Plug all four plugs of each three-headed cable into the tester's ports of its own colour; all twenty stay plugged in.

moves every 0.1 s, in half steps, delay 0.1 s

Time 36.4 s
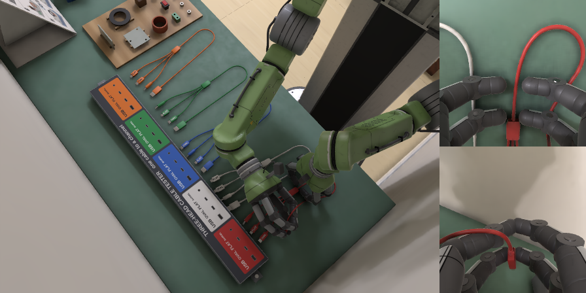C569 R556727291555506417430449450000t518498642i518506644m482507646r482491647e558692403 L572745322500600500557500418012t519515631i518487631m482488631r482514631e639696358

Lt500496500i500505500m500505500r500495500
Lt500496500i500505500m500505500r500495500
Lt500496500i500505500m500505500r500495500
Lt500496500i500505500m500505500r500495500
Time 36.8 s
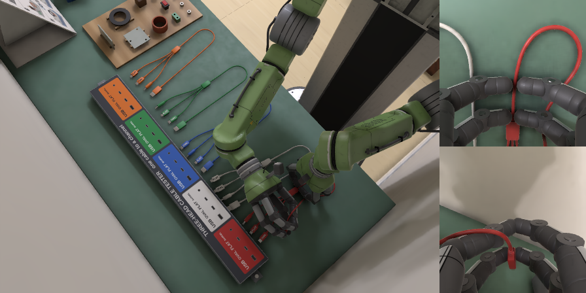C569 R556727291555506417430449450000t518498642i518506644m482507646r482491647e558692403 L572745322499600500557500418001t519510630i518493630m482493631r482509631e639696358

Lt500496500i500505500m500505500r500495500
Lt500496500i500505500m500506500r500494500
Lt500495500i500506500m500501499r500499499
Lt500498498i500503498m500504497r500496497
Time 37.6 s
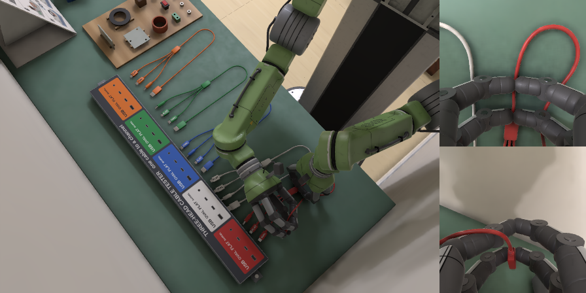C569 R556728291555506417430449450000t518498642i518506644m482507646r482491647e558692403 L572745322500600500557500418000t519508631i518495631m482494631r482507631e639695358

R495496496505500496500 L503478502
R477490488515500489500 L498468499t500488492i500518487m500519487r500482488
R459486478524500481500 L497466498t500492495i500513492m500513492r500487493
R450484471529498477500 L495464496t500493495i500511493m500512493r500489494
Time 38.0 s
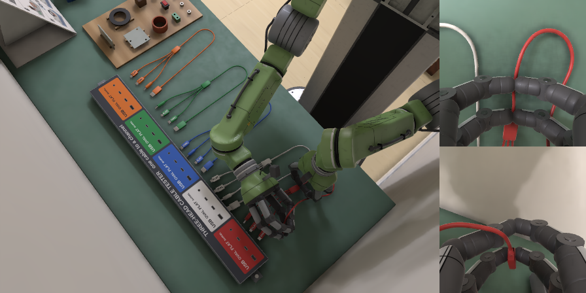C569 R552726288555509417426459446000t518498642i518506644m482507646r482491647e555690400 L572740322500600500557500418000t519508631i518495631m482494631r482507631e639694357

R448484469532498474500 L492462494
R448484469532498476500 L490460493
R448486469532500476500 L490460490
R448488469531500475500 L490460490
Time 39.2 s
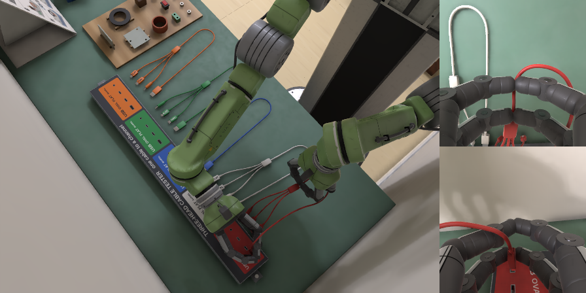C569 R535725275562523425422507438000t518498642i518506644m482507646r482491647e537676378 L567723318500600500557500418000t519508631i518495631m482494632r482508632e632684353

hold
hold
R504498498505498506500
R509498494509494512500
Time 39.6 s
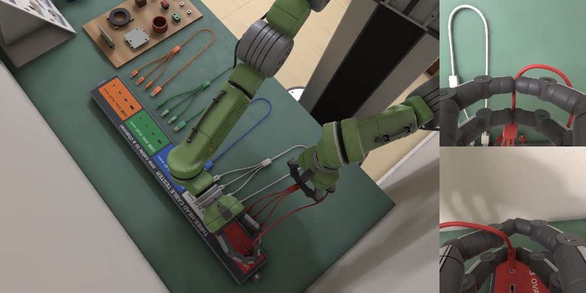C569 R535725275562525426422507437000t518498642i518506644m482507646r482491647e537676378 L567723318500600500557500418000t519508631i518495631m482494632r482508632e632684353

R513496492512492514500
R514498495513492512500
R508496496
hold
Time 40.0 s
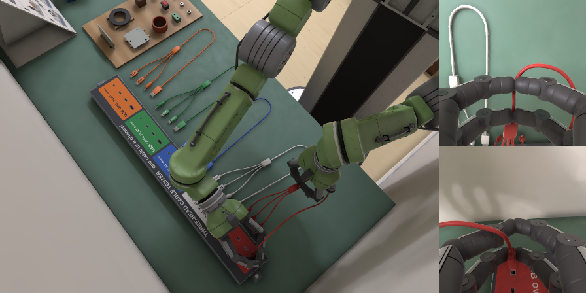C569 R537725273563535431425506434000t518498642i518506644m482507646r482491647e537673375 L567723318500600500557500418000t519508631i518495631m482494632r482508632e632684353

R500498503502500501500
R500498503
hold
hold
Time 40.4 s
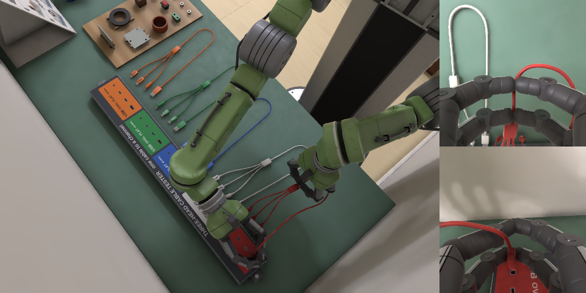C569 R537725273563536431425506434000t518498642i518506644m482507646r482491647e537673375 L567723318500600500557500418000t519508631i518495631m482494632r482508632e632684353

hold
R503498502
hold
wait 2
R507504500506500509500
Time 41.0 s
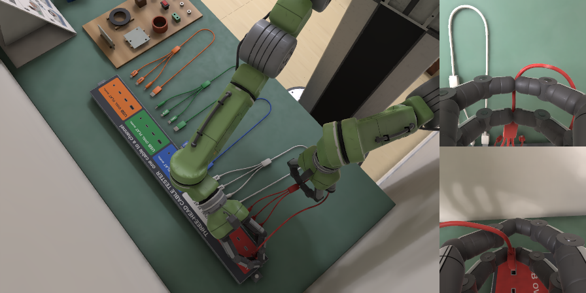C569 R537725273563536431425506434000t518498642i518506644m482507646r482491647e538673376 L567723318500600500557500418000t519508631i518495631m482494632r482508632e632684353

R511510498511500518500
R510506497508500516500
hold
R502498501502500501500
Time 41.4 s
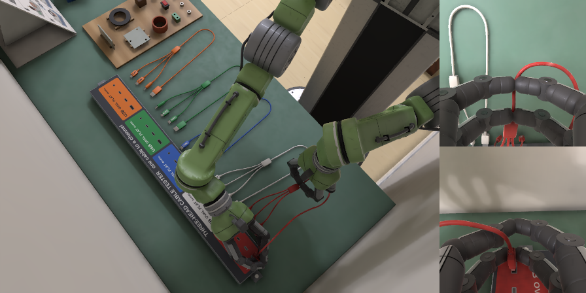C569 R538727273560545433425502434000t518498642i518506644m482507646r482491647e540673376 L567723318500600500557500418000t519508631i518495631m482494632r482508632e632684353

hold
hold
R499500502
R498502503
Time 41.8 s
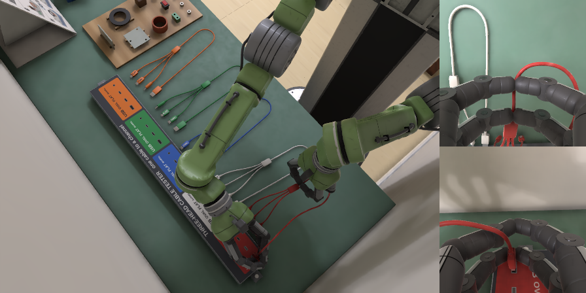C569 R538727273560545433425503434000t518498642i518506644m482507646r482491647e540673376 L567723318500600500557500418000t519508631i518495631m482494632r482508632e632684353

R499510504
R502518504
R503514502
R502512504
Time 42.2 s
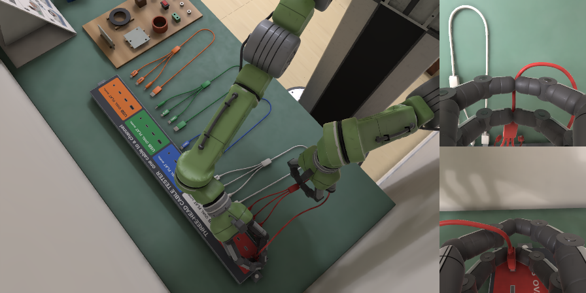C569 R538728273560545433425502434000t518498642i518506644m482507646r482491647e539673375 L567723318500600500557500418000t519508631i518495631m482494632r482508632e632684353

hold
hold
hold
R501512506
R501518506
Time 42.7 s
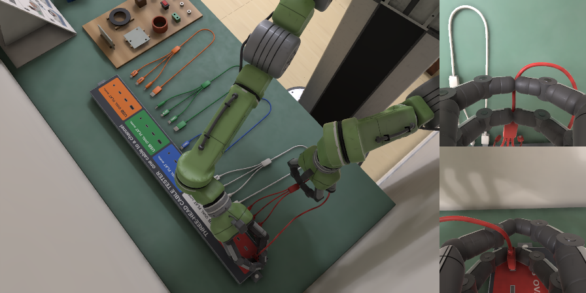C569 R538729273560545433425502434000t518498642i518506644m482507646r482491647e539673375 L567723318500600500557500418000t519508631i518495631m482494632r482508632e632684353

R502526507
R502528507
hold
R501526508
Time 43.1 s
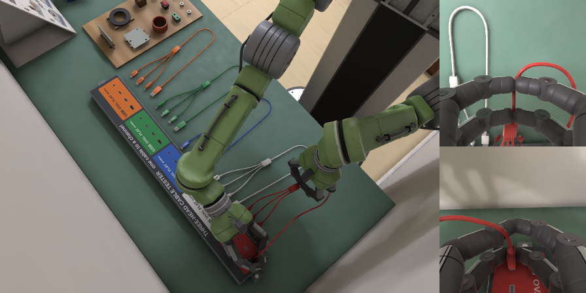C569 R538730272559544433424502434000t518498642i518506644m482507646r482490647e539673374 L567723319500600500557500418000t519508631i518495631m482494632r482508632e632684353

hold
Rm500447443
R503524510
hold
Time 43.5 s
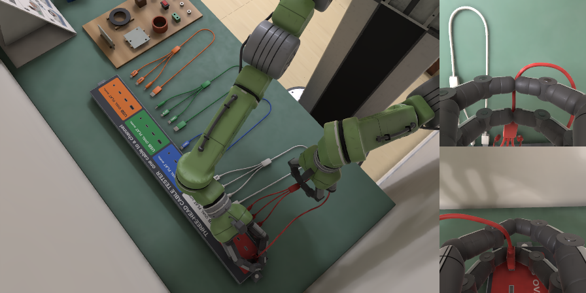C569 R538730272559544433424502435000t518498642i518506644m482507646r482490647e539673374 L567723318500600500557500418000t519508631i518495631m482494632r482508632e632684353

hold
R504528508
R507530508
hold
Rm500447444
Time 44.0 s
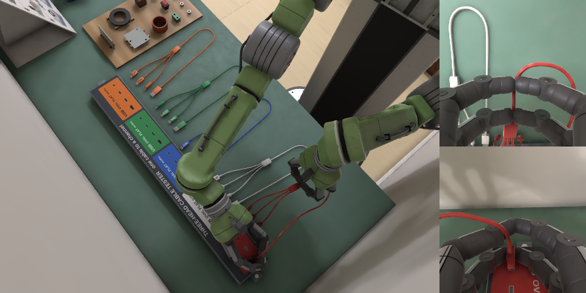C569 R538730272559544433424502435000t518498642i518506644m482506646r482490647e539673374 L567723319500600500557500418000t519508631i518495631m482494632r482508632e631684353

R503530510
R502530511
R502530514
R501530516
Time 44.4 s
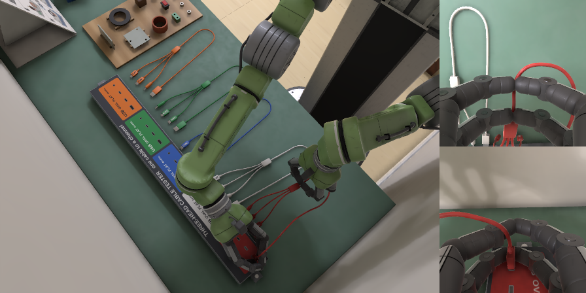C569 R538730272559544433424502434000t518498642i518506644m482506646r482490647e539673374 L567723319500600500557500418000t519508631i518495631m482494632r482508632e632684353

hold
hold
R502522511
R503522510
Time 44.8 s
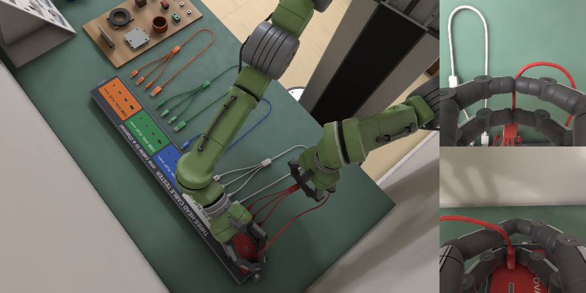C569 R538731273559544433425502434000t518498642i518506644m482507646r482490647e538673374 L567723318500600500557500418000t519508631i518495631m482494632r482508632e632684353

hold
Rt500533472i500449448
Rt500529477i500453456m500450452r500554450
Rt500524482i500458465m500454461r500550459
Rt500519487i500465474m500459471r500544469
Rt500513491i500472482m500466479r500537477
R503520510t500507495i500481489m500474486r500530484
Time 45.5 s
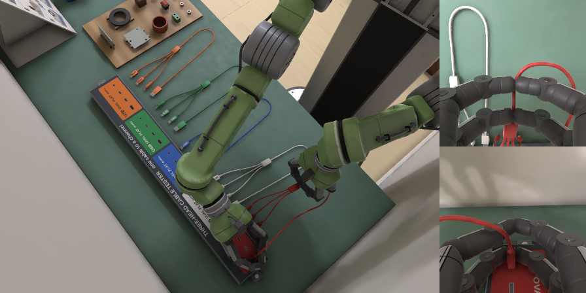C569 R537731273559544433424502434000t518497642i518506644m482507646r482490647e538673374 L567723318500600500557500418000t519508631i518495631m482494632r482508632e631684353

R502512507t500500499i500491496m500482492r500521491
R502502504t500494501i500501501m500492497r500511496
R502500504t500494501i500503501m500493497r500510496
Rt500496501i500503501r500510496
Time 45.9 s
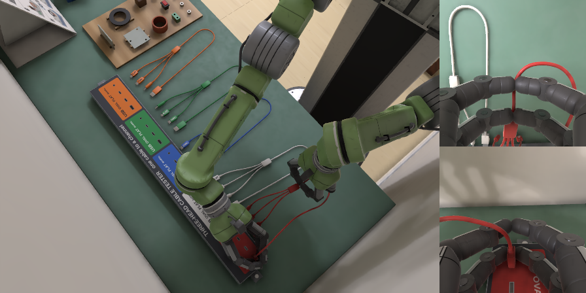C569 R537730273560545433425503434000t518491643i518506645m482508647r482489648e539673375 L567723318500600500557500418000t519508631i518495631m482494632r482508632e631684353

Rt500507497i500490495m500481491r500522490
Rt500525486i500466476m500459471r500544469
Rt500537472i500453453m500446446r500556444
Rt500534473i500456455r500555444
